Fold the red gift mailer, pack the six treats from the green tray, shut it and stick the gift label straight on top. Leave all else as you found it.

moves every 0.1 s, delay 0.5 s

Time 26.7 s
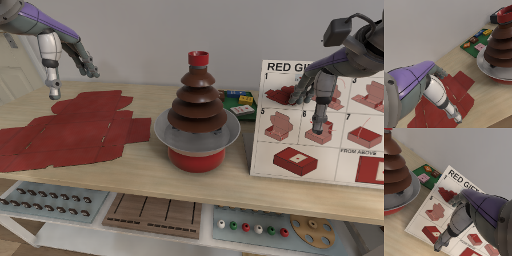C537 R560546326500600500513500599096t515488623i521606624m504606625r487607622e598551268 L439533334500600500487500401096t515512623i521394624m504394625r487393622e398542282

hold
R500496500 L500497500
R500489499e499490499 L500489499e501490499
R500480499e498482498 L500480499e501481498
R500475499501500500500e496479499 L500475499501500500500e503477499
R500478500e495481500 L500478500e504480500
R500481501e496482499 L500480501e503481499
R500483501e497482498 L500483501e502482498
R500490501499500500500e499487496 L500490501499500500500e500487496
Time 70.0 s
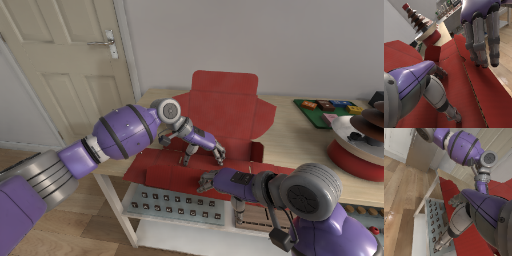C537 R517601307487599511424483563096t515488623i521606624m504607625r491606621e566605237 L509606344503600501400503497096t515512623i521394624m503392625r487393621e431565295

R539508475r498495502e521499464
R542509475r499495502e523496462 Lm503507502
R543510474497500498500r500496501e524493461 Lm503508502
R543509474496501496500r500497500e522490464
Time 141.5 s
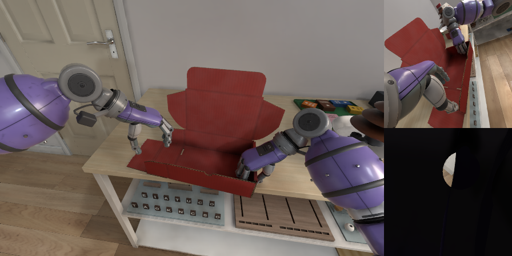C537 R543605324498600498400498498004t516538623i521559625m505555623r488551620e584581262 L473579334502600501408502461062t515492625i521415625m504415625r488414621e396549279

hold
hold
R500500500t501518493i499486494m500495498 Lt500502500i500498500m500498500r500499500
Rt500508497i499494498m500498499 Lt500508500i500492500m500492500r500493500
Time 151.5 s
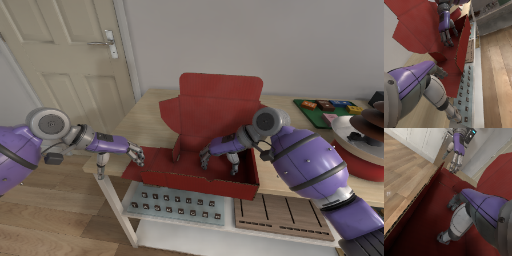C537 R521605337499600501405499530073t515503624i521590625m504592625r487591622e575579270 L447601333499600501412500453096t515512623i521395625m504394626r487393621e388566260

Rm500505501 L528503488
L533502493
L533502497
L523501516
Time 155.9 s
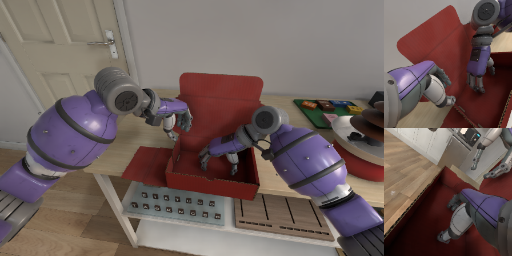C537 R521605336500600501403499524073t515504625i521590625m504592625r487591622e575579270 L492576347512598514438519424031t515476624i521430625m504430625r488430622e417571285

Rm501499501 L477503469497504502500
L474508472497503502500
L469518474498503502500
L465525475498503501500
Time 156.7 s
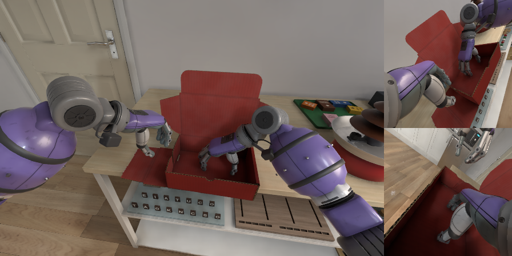C537 R520605336499600501403499524073t515503624i521590625m504592625r487591622e574579270 L475578330509599511434514426031t515476624i521430625m504430625r488430622e402571274

L479515486e479456476
L485511490499501501500
L487510492e492472489
Rm501498501 L488510492499501500500e496492486
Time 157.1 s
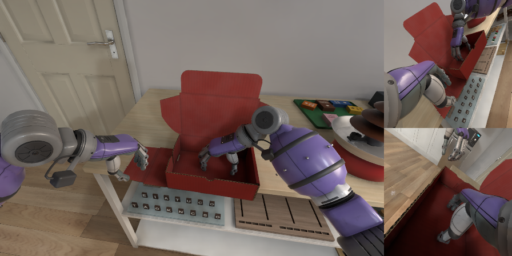C537 R520605336499600501403499524073t515503624i521590625m504592625r487591622e575579270 L460589319508599509431512429031t515476624i521430625m504430625r488430622e386565255

Rt498503500 L490514490500499499500e500518478
L494522487501493499500e504537470
L497526486503488498500e509542465
L499528485503486497500e514542462
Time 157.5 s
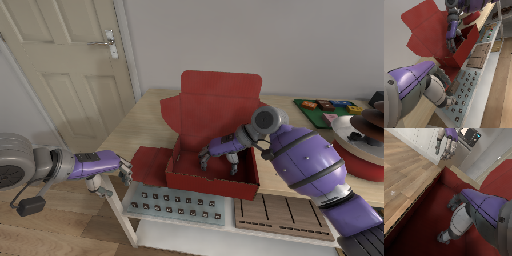C537 R520605336499600501403499524073t515503624i521590625m504591625r487591622e574579270 L452595313507599508430511430031t515476624i521430625m504430625r488430622e376548243

L500530489503486498500
R501513498m501497501 L502534497503487499500
L504536504502488499500
L505537506502488499500
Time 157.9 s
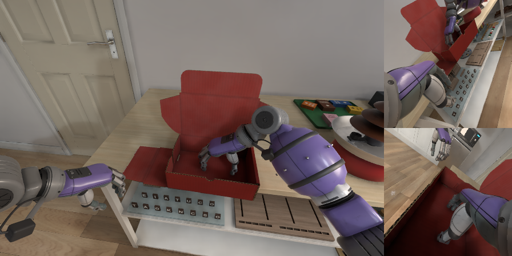C537 R520605336499600501403499524073t515503624i521590625m504591625r487591622e575579270 L448601308508599509432512427031t515476624i521430625m504430625r488430622e376553233

Rt499503500 L504529505501491499500
L503516502
hold
hold
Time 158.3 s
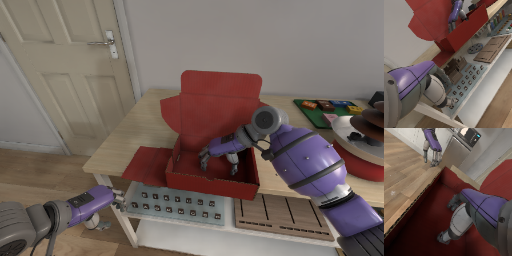C537 R520605336499600502403499524073t515503624i521590625m504591625r487591622e574579270 L448616304509598516451519415031t515476624i521430625m504430625r488430622e383571219

hold
Rt499504501
L500500502501499500500
R501513495m501497501 L501502510503499499500
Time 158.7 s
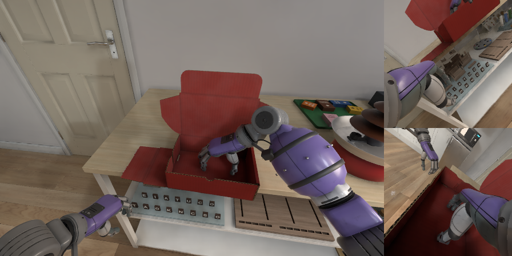C537 R520605336499600502403499523073t515502624i521590625m504591625r487591622e574579270 L449626306509598519460520410031t515476624i521430625m504430625r488430622e392583214

R501513492 L502505519505499498500
R500513490 L502506524506498498500
R500513490 L502505525507498497500
R500513491t505503501 L502505525508498497500
Rt508502501 L502505524507498497500
Rt511502501 L501504516505499498500
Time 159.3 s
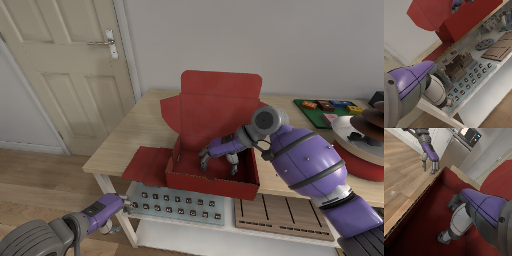C537 R520605336499600502403499523073t514503624i521590625m504591625r487591622e575579270 L449626308509597521461523411031t515476624i521430625m504430625r488430622e393584215

Rt512502501m502498501
Rt513502501
hold
Rt513501501
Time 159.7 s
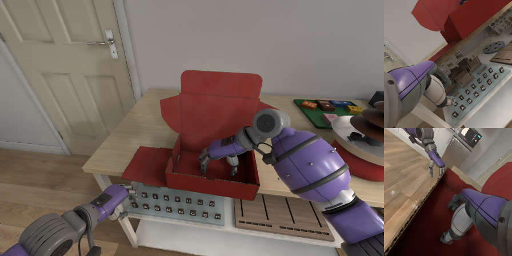C537 R520605334500600503403499523071t507504624i521590625m503590625r487591622e576580268 L450628318512594531465533412031t515476624i521430625m504430625r488430622e398590218

hold
hold
Rt512502501m502499501 L500500499
hold
Rt512502501
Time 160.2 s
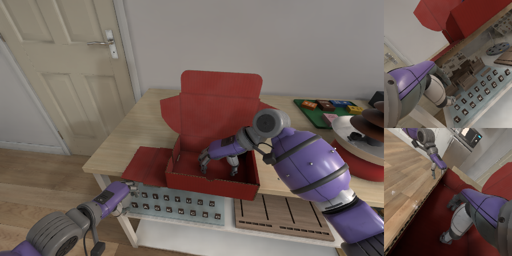C537 R520605334500600503403499523071t510504624i521590625m504590625r487591622e576580268 L450629322513593535466538414031t515476624i521430625m504430625r488430622e400592219

Rt512502501
hold
Rm501500501 L501500501499497500500
Rm500500501 L503499502498493501500
Rt511502500 L504498503497489501500
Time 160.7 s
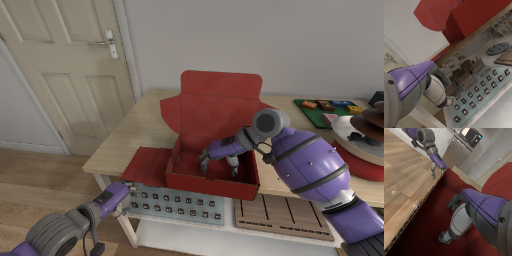C537 R520605334500600502403499523072t512503624i521590625m505590625r487591622e576580268 L450629322514593535466538414031t515476624i521430625m504430625r488430622e400591219

L504498503496488501500
Rt511501500 L503495503497490501500
L501490502497495501500
Rt510502500m500501501 L498486501498498501500m500499500
L497485501498499501500
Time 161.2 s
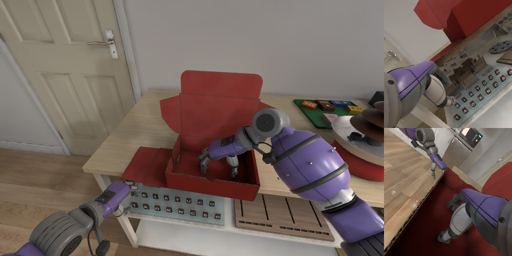C537 R520605334500600502403500523072t514503625i521590625m505590625r487591622e576580269 L451628322511593534472536411031t515476624i521430625m504430625r488430622e403594219

L497481502496501501500
L496473503494504501500
Rt507502500 L498467504495508501500
L502464506497514501500
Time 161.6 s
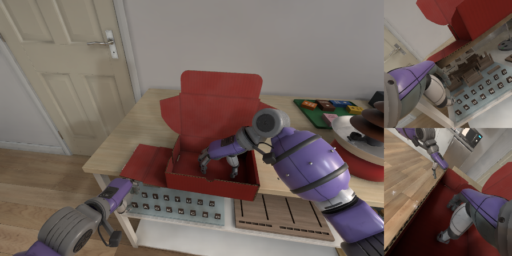C537 R520605334500600502403499522072t516503624i521590625m504590625r487591622e576580269 L451625323506595531483531407031t515476624i521430625m504431625r488430622e412600219

Rt506502501 L505467507499516500500
Rt505502501m501501501 L507474506500516499500
Rt504502501 L508481504500515499500
Rm501502501 L508484504500514499500
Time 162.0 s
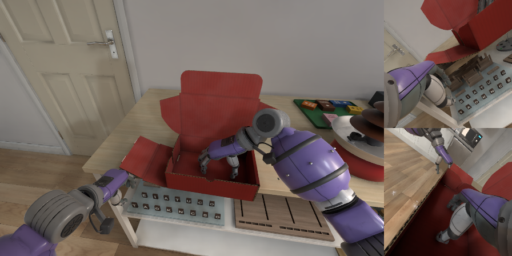C537 R520605334500600502403499522073t518503624i521590625m504590625r487591622e576580268 L450615323505597525479526406031t515476624i521431625m504430625r488430622e407598225

Rt503502500 L507488503500511499500i499499500
hold
Rt502502500 L501499501500502500500
hold
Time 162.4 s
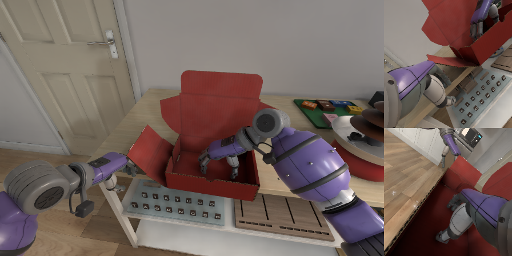C537 R520605333500600502403499523072t518503624i521590625m504590625r487591622e576580268 L452604325510597523461525411031t515476624i521431625m504430625r488430622e397589235

Rt501502501m501502502
Li501500500
Rt500502501
Rm502503501 L501501501
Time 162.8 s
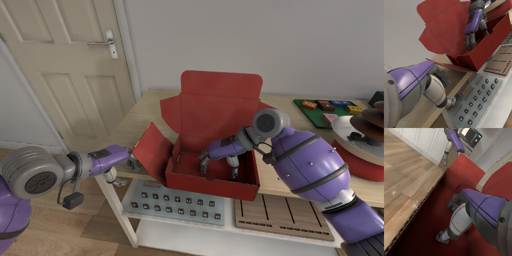C537 R520605333500600502403499523072t518503624i521590625m504590625r487591622e576580268 L455599326514597522448526419032t515476624i520430625m504430625r488430622e394584240

Rt500502500
Rt499502500
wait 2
Rt498501500 L505496503500506500500
L509491504501512499500
Rt498501500 L511489505502515499500
Rt497501500 L511489505502515498500i500500501
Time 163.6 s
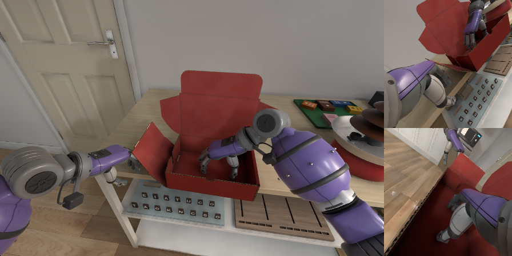C537 R520605333500600502403499524072t517503625i521590625m504590625r487591622e576580268 L455599326514597522447526419032t515476624i521430625m504430625r488430622e394584240

Rm501503501 L512491505502515498500
L513492506502515497500
L513493507502514497500
L513494508502513497500i499500499
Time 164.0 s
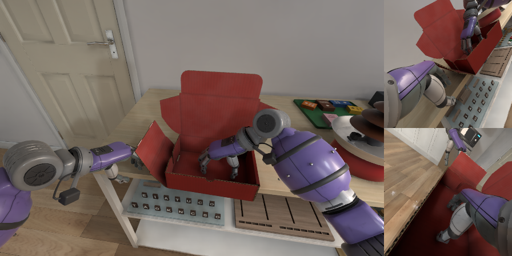C537 R520605333500600502403499524073t517503625i521590625m504591625r487591622e576580268 L458596327518596521438527426032t515476624i521430625m504430625r488430622e393582243

Rt497501500 L514496508502511497500
L514497508501510496500
Rt496501500 L514498508501509496500i500499500
L514498508502509496500
